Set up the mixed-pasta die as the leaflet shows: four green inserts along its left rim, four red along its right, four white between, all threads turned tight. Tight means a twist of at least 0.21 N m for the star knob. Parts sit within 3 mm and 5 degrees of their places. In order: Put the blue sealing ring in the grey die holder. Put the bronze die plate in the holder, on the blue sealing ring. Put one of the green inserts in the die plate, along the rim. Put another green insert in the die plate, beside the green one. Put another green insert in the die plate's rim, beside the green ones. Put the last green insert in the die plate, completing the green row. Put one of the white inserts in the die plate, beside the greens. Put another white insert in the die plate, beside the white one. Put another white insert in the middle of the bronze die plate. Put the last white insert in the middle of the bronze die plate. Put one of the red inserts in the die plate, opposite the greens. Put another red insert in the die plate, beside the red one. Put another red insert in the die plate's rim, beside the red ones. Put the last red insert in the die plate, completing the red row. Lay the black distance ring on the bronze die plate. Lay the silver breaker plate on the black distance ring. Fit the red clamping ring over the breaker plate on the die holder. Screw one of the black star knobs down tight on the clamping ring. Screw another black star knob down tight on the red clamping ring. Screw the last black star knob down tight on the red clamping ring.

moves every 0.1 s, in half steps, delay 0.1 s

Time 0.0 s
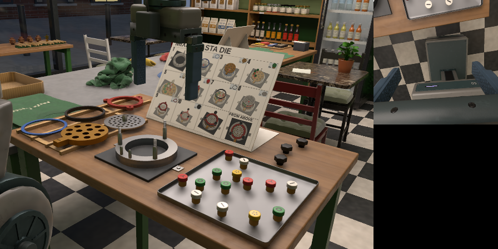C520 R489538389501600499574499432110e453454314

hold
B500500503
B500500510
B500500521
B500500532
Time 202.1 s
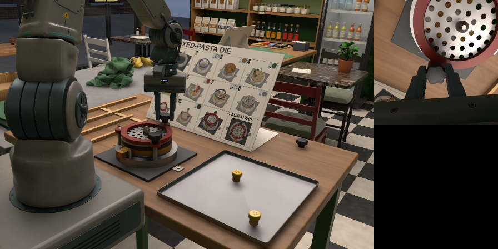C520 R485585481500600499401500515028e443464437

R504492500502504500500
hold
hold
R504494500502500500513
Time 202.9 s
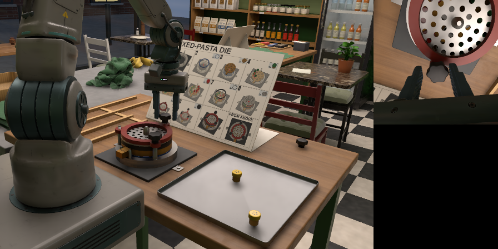C520 R485584481500600500402500519041e443463437

R500504500500450500500
R500506500500406500500
R500504500500386500500
R500500498500382500500
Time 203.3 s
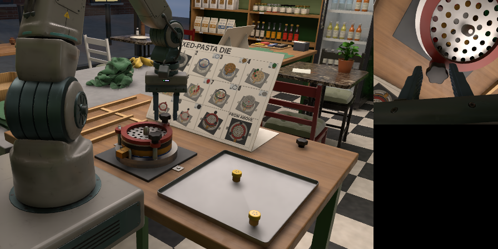C520 R485585481500600500404500472041e447463435

R500500500500382500500
R500500500500382500500
R498500500500382500500
R498500500500382500500
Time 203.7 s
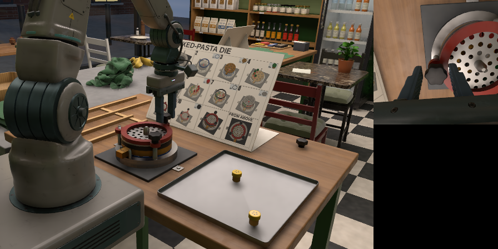C520 R485585481500600500462500408041e452462432

R500500500500382500500
R502500500500382500500
R500500500500382500500
R500500500500382500500
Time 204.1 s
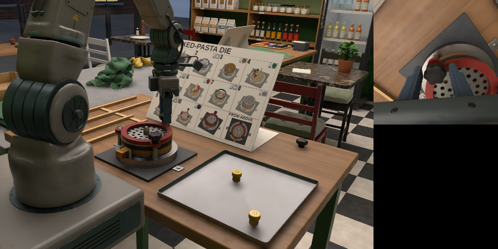C520 R485585481500600500548500412041e456462430

R500500500500382500500
R500500500500382500500
R500500500500382500500
R500500500500382500500
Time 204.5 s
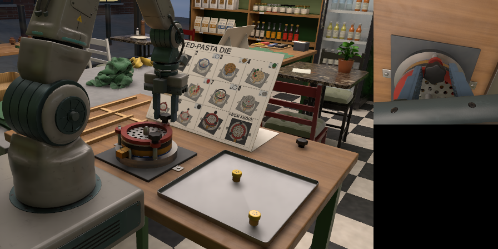C520 R485585481500600500598500482041e460462428

R500500500500382500500
R500500500500382500500
R500500500502382500500
R500500498502382500500
